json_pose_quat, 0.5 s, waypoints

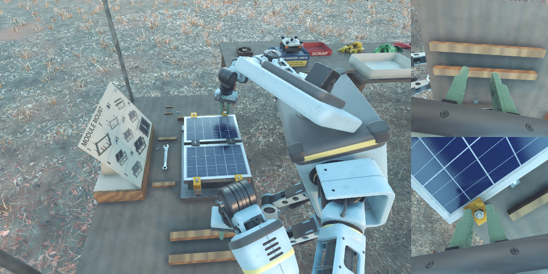R 400 -362 928, 1 1 -100, 97 -23 1, 21. L 365 331 988, 1 0 -100, 100 1 1, 34. Base. Camera 405 607 1643, 8 -72 -69, -99 -10 0
{"right": {"position": [0.400, -0.362, 0.928], "rotation": [0.001, 0.783, 0.622, 0.007], "gripper": 0.021}, "left": {"position": [0.365, 0.331, 0.988], "rotation": [0.005, 0.705, 0.709, 0.002], "gripper": 0.034}, "base": [0.000, 0.000, 0.000]}

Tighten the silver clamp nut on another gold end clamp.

{"right": {"rotation": [0.003, 0.335, 0.942, 0.006]}, "left": {"position": [0.365, 0.331, 0.989], "rotation": [0.005, 0.704, 0.710, 0.003]}}
